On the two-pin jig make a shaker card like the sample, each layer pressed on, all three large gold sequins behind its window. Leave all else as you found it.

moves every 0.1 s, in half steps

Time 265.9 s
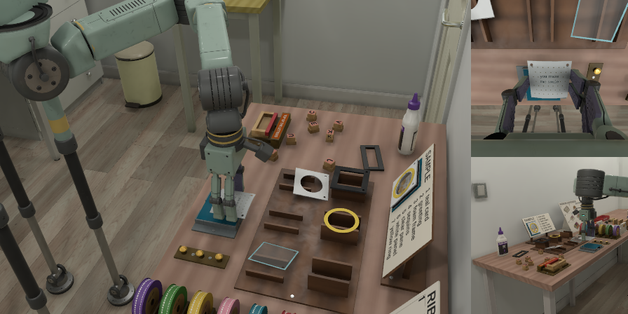C538 R493661425501600500467500405071e475591513

R469518531
R482516516
R491514508
R498508504
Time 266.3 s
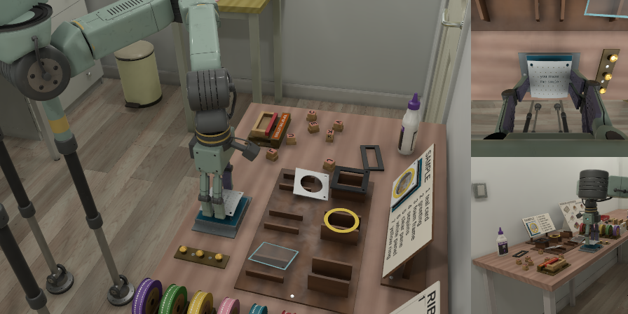C538 R488665429500600500467500405071e472592518

hold
hold
hold
R499502499
R499506499500498500500
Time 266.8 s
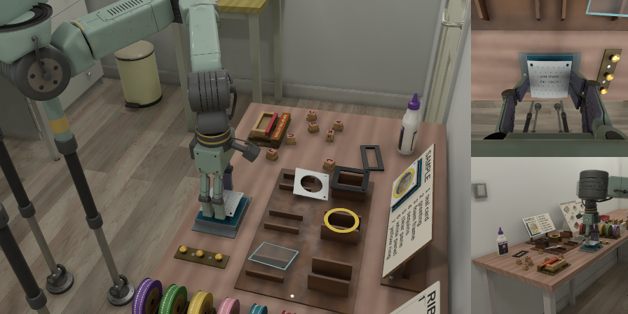C538 R488665430500600500467500405071e472593518

R499510501
R499510501
R500510500
R500510500e501512499
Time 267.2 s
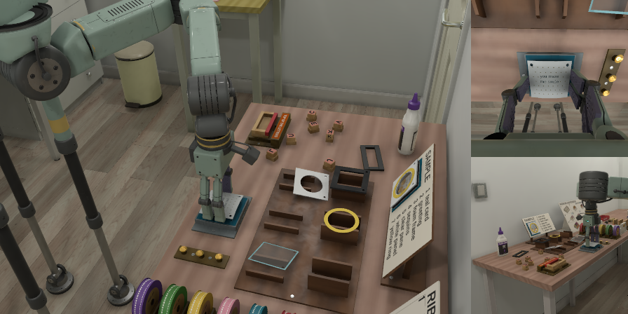C538 R488667430500600500468500405071e472593518

R500508500
R500504500500500500505
R500502500
hold
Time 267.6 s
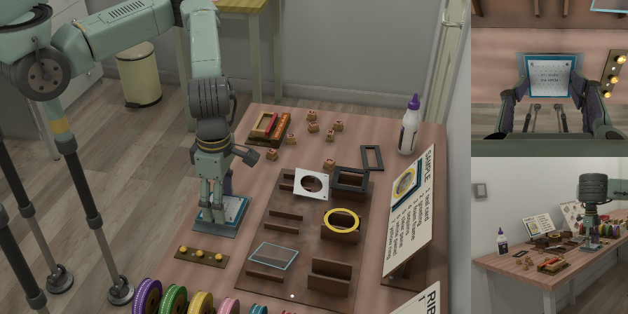C538 R488669430500600500468500405076e472595518

hold
hold
R500496500
R500492500
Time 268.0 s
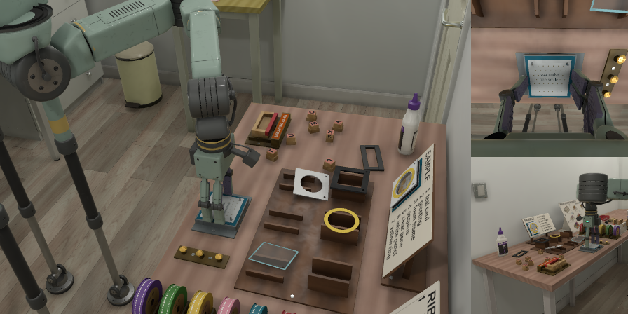C538 R488668430500600500468500405076e472595518

hold
hold
hold
R500500500500500500476
hold
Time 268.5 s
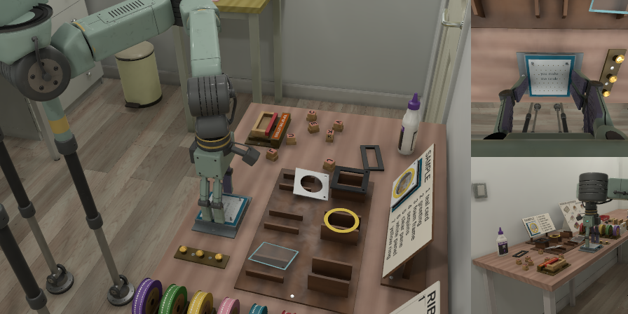C538 R488668430500600500468500405076e472594518

hold
hold
hold
hold
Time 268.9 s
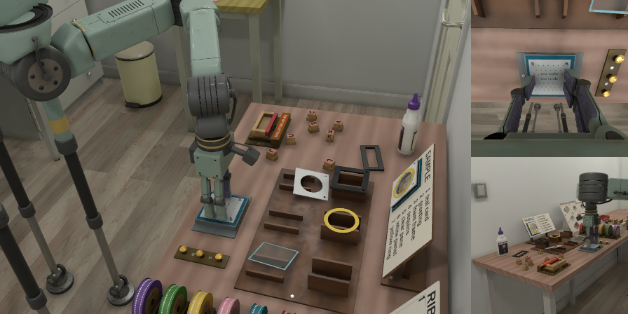C538 R488668430500600500468500405052e472594518

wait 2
R500502500
R500504500
R500506500
R500506500
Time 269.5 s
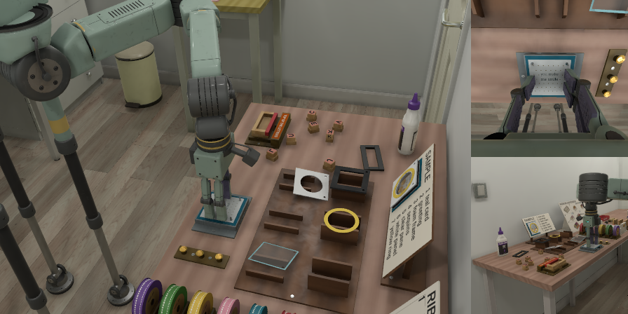C538 R488668430500600500468500405052e472595518

R500506500
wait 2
R500496500
R503486500500500500528
R518470502
R539460504
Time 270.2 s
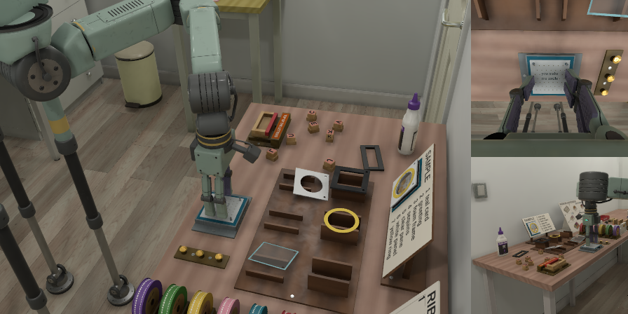C538 R488666430500600500468500405055e472593518

R569460510
R593466512
R606474514
R608482514
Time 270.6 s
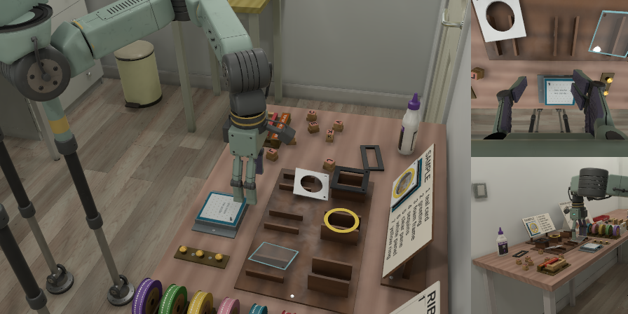C538 R507658432500600500468500405081e473591516

R607488512
R610490513
R608492514
R607494515
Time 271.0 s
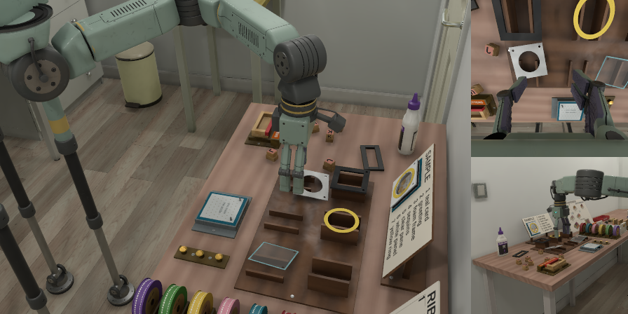C538 R527655435499600500468500405080e478591509

R603498514
R593502512
R575504510
R555504506
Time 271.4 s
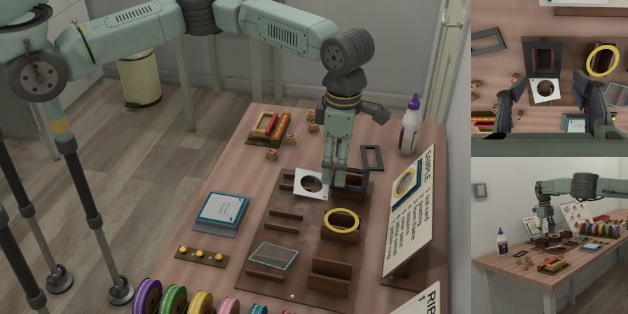C538 R548655438499600500468499405081e483593499

R537504504
R524506502
hold
R504504499
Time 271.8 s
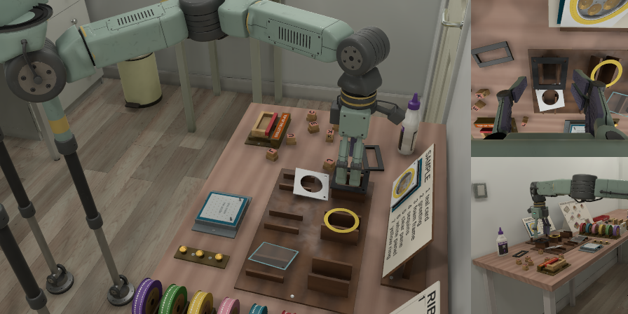C538 R554656439500600500468500405080e484594495

hold
hold
hold
R503508500
R503518500500502500500
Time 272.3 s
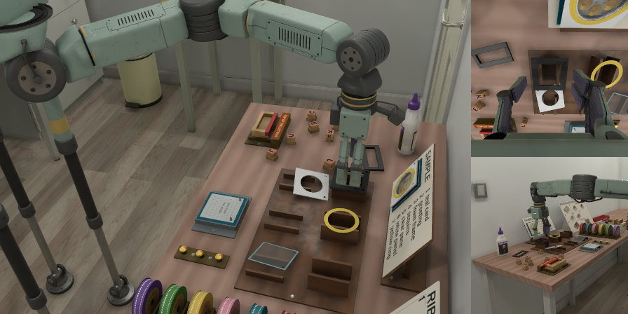C538 R555656438500600500468500405080e484595495

R501526499
R500526500
R500520500
R500514500
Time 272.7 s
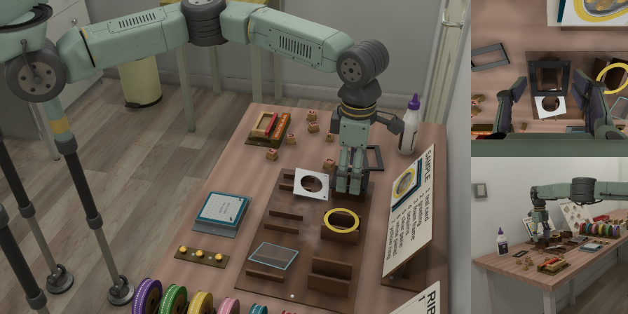C538 R555661438500600500467500405081e484597495

R500508500
R500504500
hold
R500500500500500500491
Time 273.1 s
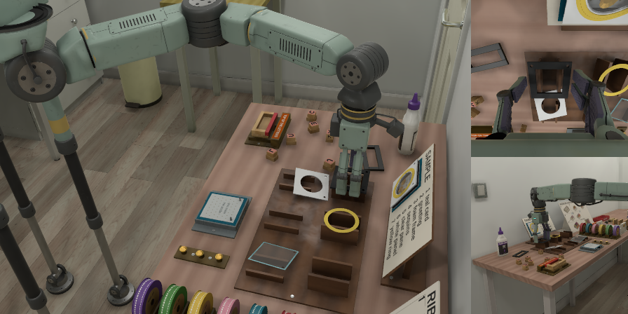C538 R555663438500600500467500405081e485598495

hold
hold
hold
hold
hold
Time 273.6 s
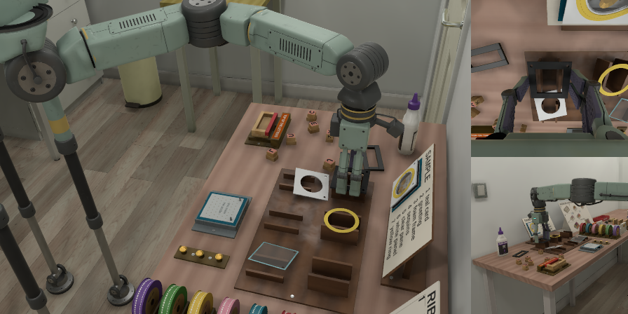C538 R555663438500600500467500405072e485598495

R500492500
R494482500
R475478496
R451480494
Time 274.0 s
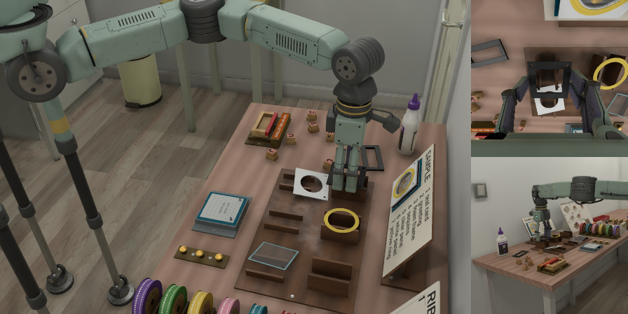C538 R551659438500600500467500405072e484596497

R427486492
R408490490e477492552
R400496486500500500500
R397502486
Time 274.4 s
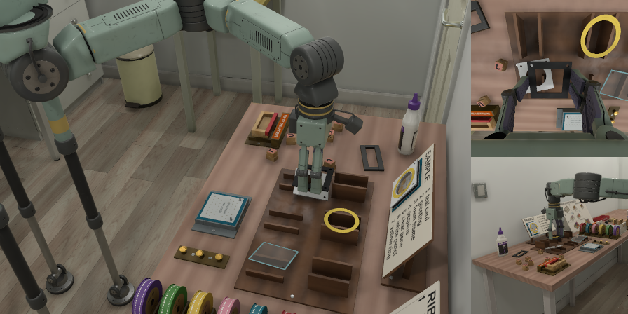C538 R532658435501600500467501405072e479594507

R399504488
R401506488
R400508486
R397510486
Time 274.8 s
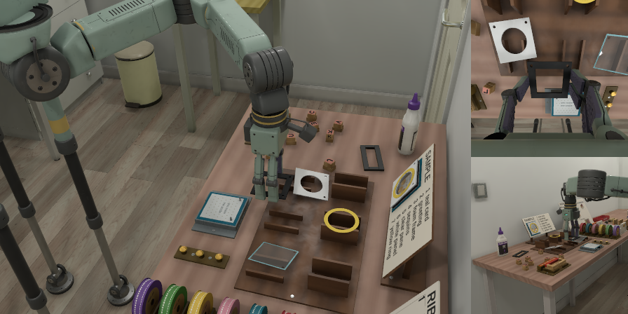C538 R514659433501600500467501405072e474592514

R397512486
R406514487
R417518490
R437518493e497510508
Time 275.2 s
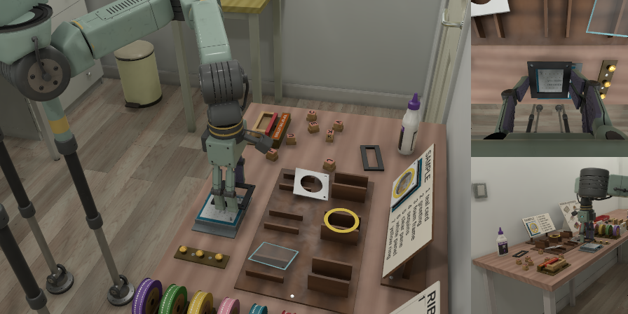C538 R493662430501600500467501405072e472591518

R456518494e500514506
R473516495
R490512498
R497508500
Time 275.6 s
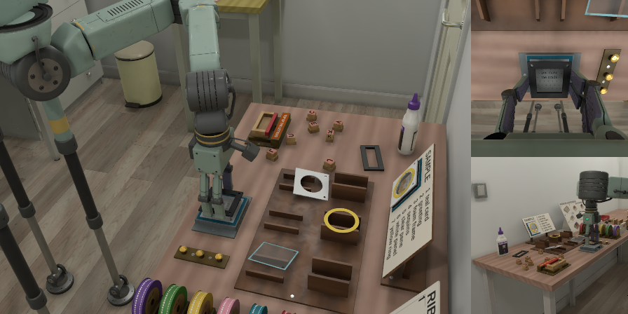C538 R488665429501600500467500405072e472593518

R500504500
hold
hold
R501502499500498500500
R501504499
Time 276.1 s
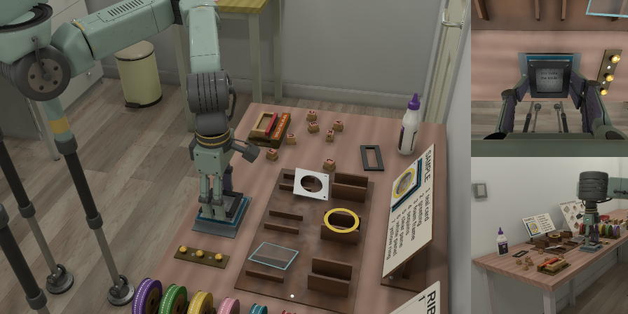C538 R488666429500600500468500405072e472593518

R500508500
R501510501
R501510501
R500510500
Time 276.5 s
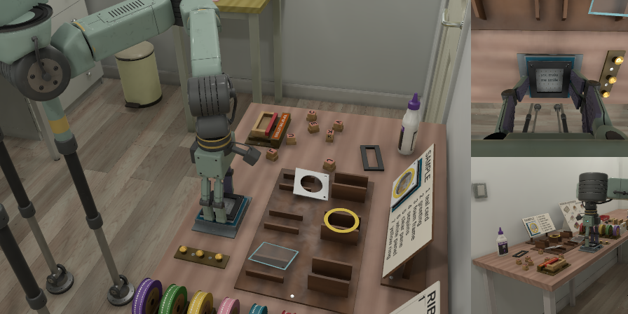C538 R488668429501600500468500405072e472594518

R500508500
R500504500500500500505
R500502500
hold
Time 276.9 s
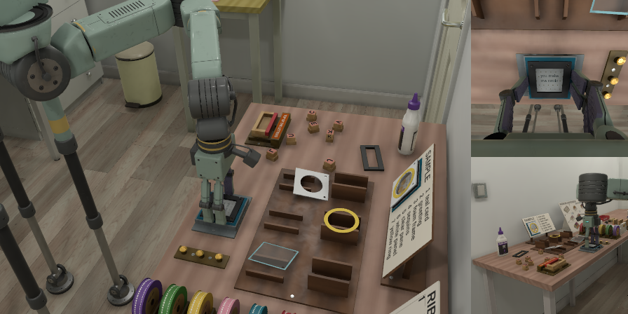C538 R488669429500600500468500405077e473595518

hold
R500498500
R500492500
R500488500
R500490500
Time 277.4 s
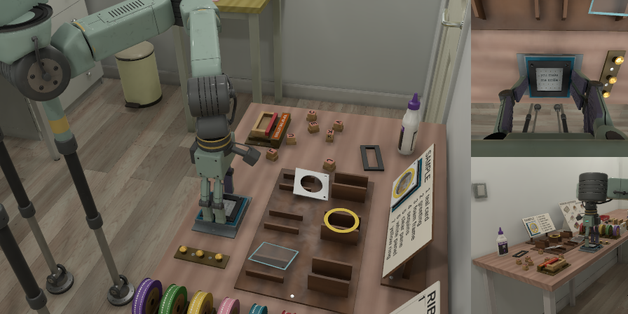C538 R488667429501600500468500405077e472594518

hold
hold
hold
R500500500500500500475
hold
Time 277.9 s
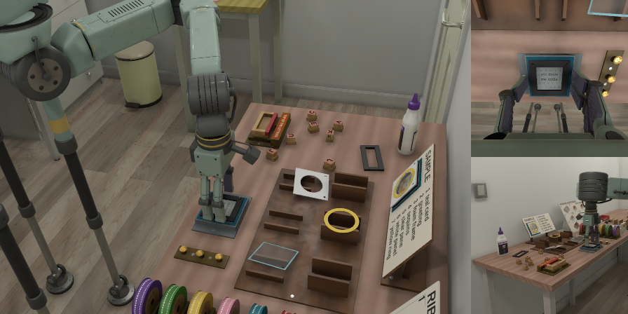C538 R488667429501600500468500405076e472594518

hold
hold
hold
hold
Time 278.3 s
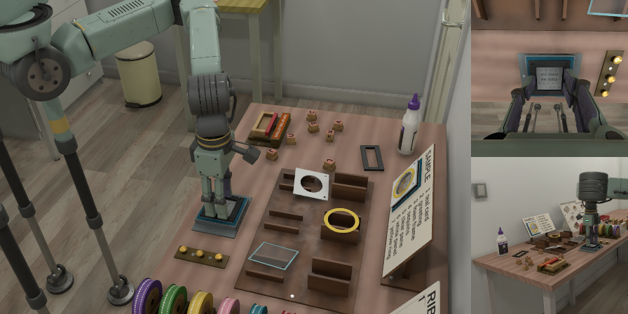C538 R488667429501600500468500405052e472594518

R500502500
R500504500
R500506500
R500506500
R500508500
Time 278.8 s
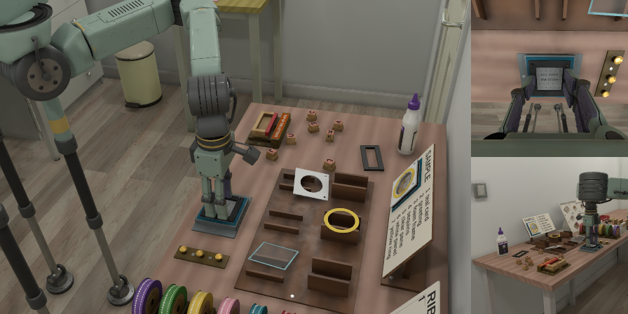C538 R488667429501600500468500405052e472594518

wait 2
R500498500
R499490496500500500490
R499484476500500500490
R499484452500500500471
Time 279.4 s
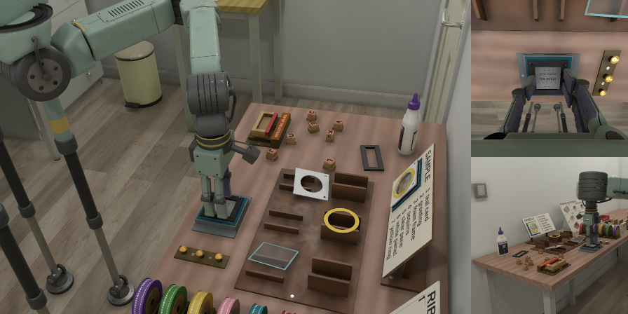C538 R488665428500600500468500405047e473593516

R499488425
R496494411
R495498409
R496502419
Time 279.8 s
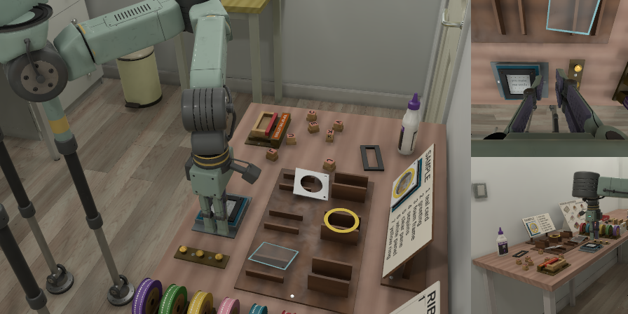C538 R487664411500600501468501405022e482592500

R498504433
R499504452
R500506467
R498506480
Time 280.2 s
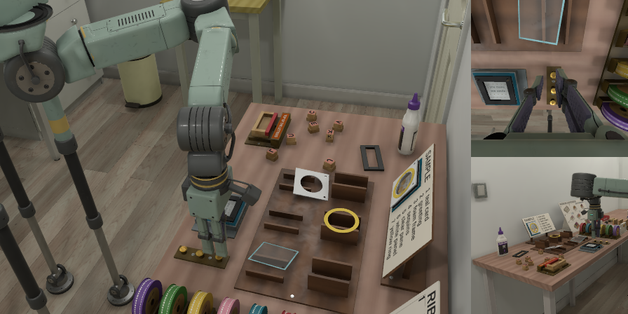C538 R487665399500600500468501405022e486593489

R500504492
R500502497
hold
hold
hold
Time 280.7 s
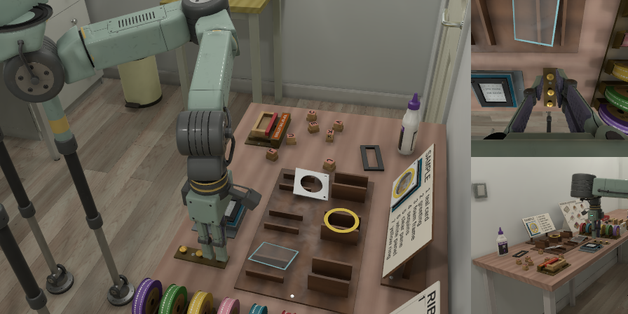C538 R487665398501600500468500405022e486594488

R499510499
R499518499499502501500
R499520499
R501516499500500500500
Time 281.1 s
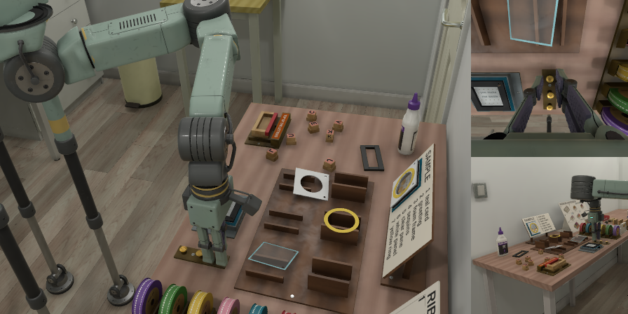C538 R487669398500600500468500405022e486595488

R501512499
R500508500
hold
hold
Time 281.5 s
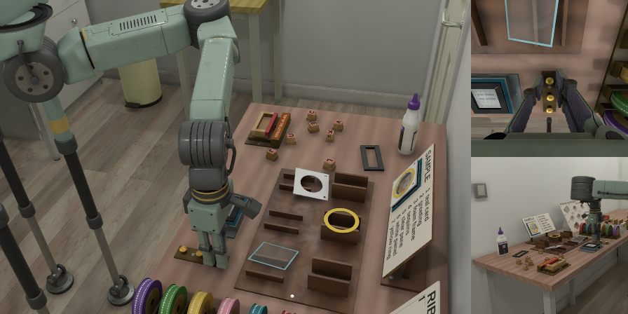C538 R487670398500600500468500405022e487596487

R500500500500500500490
hold
hold
hold
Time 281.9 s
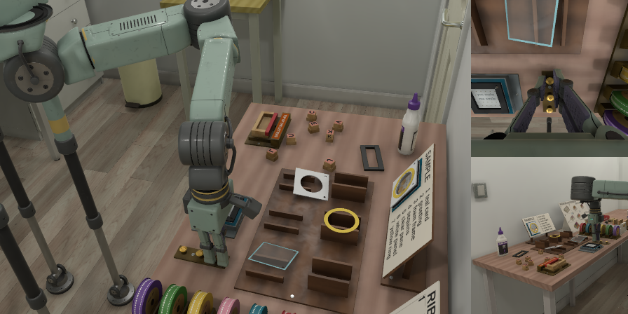C538 R487670398500600500468500405013e487596488

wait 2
R500490500
R500480503
R502472520e494494522
R506472541
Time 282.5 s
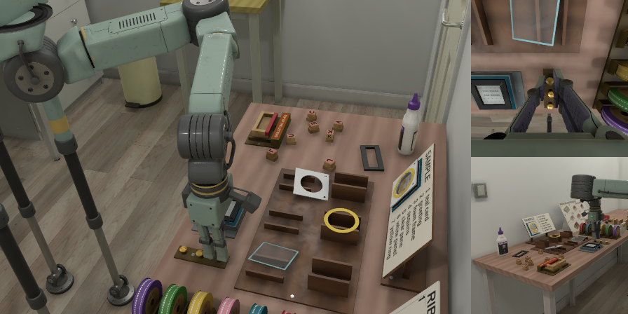C538 R487667398500600500468500405013e486595489

R510476567
R512484587
R515492598
R513500597
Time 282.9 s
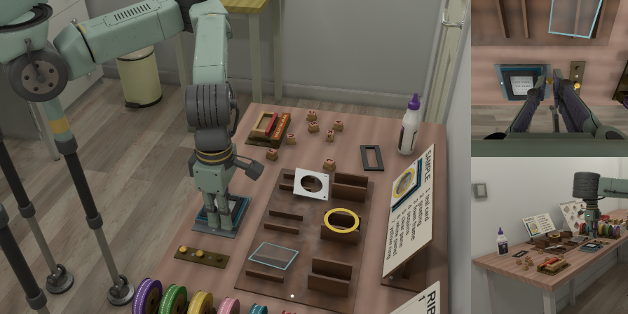C538 R489663416500600499468500405013e479593506

R510508578
R506512554
R503516530
R502516514
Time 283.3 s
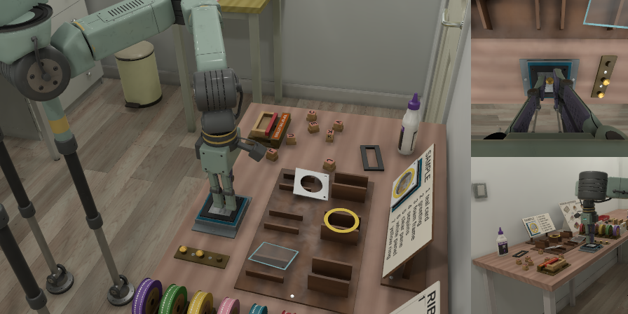C538 R491665429500600499468500405013e473593517

R501512504
R501506501500500500510
hold
hold
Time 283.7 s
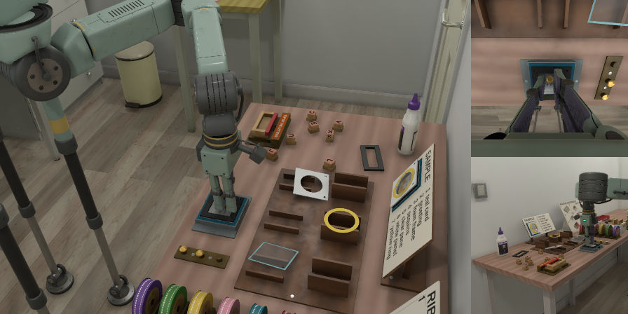C538 R491667429500600500468500405018e473594518

hold
hold
hold
R500492500
R499484496
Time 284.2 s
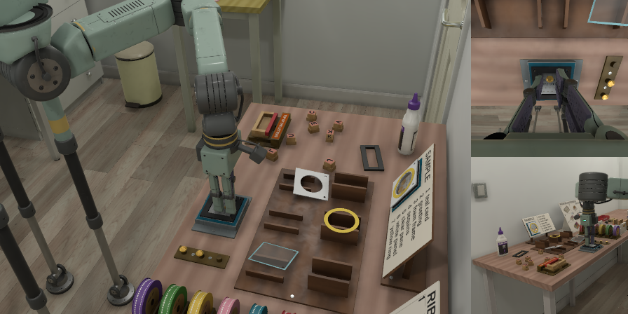C538 R491666429500600500468500405023e473594518

R490482477500500500503
R480486455
R468492434
R463498419
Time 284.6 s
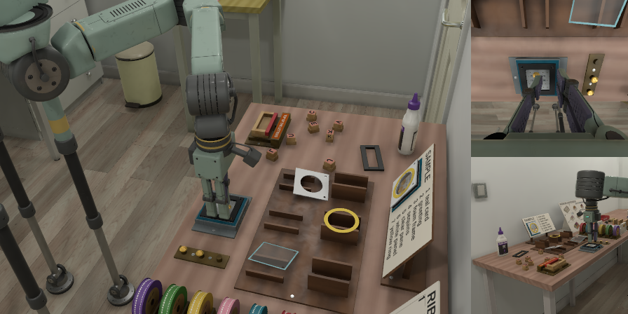C538 R488663423500600500468500405026e477592511

R462502418
R465504424501500501500e534506425
R471506442e525510439
R478508455
